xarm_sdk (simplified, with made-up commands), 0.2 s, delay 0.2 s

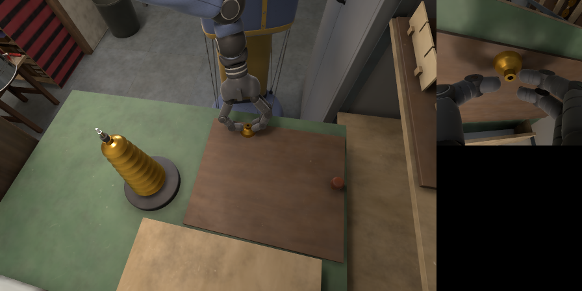R 643 -59 980, 44 12 -89, 5 99 16, 25, tips 0 -24 158, 15 23 160, -15 23 160. Base. Camera 1039 -103 1624, -47 -7 -88, 5 99 -10
arm.set_servo_cartesian([643.2, -58.7, 980.3, 170.0, 25.3, 172.9])
arm.set_gripper_position(138)
arm.move_thumb(0.0, -24.2, 158.1)
arm.move_index(15.2, 23.1, 159.8)
arm.move_middle(-15.2, 22.9, 160.2)
base.move(0.0, 0.0, 0.0)

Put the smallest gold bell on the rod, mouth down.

arm.set_servo_cartesian([643.1, -58.9, 979.8, 170.0, 25.3, 173.0])
arm.set_gripper_position(82)
arm.move_thumb(0.0, -19.2, 159.1)
arm.move_index(15.2, 19.1, 160.8)
arm.move_middle(-15.2, 18.4, 160.2)
